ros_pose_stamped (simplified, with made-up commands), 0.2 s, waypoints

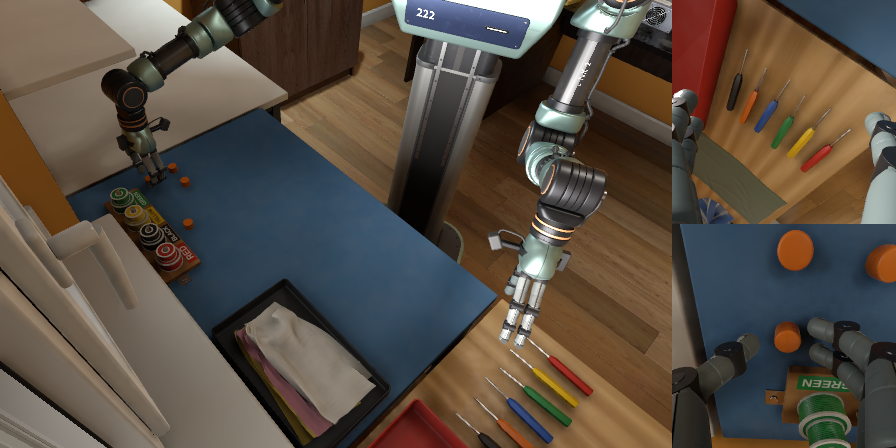R 408 -631 25, 7 -2 -100, 31 95 0, 38, tips 0 -28 145, 12 26 146, -12 28 147. L 534 235 165, 40 0 -92, -92 0 -40, 126, tips 0 75 145, 12 -74 147, -12 -74 147. Base. Camera 1006 56 837, -61 -19 -77, -36 93 5
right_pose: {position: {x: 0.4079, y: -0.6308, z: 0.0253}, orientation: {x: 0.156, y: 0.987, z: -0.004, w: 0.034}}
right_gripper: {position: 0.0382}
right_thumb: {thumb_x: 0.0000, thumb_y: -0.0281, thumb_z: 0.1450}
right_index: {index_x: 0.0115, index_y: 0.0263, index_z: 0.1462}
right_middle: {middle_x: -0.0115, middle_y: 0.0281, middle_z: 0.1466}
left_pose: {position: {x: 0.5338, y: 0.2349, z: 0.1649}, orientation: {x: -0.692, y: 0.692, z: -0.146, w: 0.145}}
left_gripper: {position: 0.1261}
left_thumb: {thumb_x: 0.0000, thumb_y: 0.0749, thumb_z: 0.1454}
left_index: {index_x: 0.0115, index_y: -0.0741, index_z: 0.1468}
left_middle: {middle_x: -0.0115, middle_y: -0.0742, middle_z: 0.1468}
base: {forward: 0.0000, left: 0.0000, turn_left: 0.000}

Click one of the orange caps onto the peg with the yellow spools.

right_pose: {position: {x: 0.4075, y: -0.6312, z: 0.0207}, orientation: {x: 0.156, y: 0.987, z: -0.004, w: 0.034}}
right_gripper: {position: 0.0290}
right_thumb: {thumb_x: 0.0000, thumb_y: -0.0201, thumb_z: 0.1440}
right_index: {index_x: 0.0115, index_y: 0.0203, index_z: 0.1452}
right_middle: {middle_x: -0.0115, middle_y: 0.0221, middle_z: 0.1456}
left_pose: {position: {x: 0.5338, y: 0.2349, z: 0.1649}, orientation: {x: -0.692, y: 0.692, z: -0.147, w: 0.145}}
left_thumb: {thumb_x: 0.0000, thumb_y: 0.0752, thumb_z: 0.1455}
left_index: {index_x: 0.0115, index_y: -0.0734, index_z: 0.1460}
left_middle: {middle_x: -0.0115, middle_y: -0.0737, middle_z: 0.1467}
base: {forward: 0.0000, left: 0.0001, turn_left: 0.000}
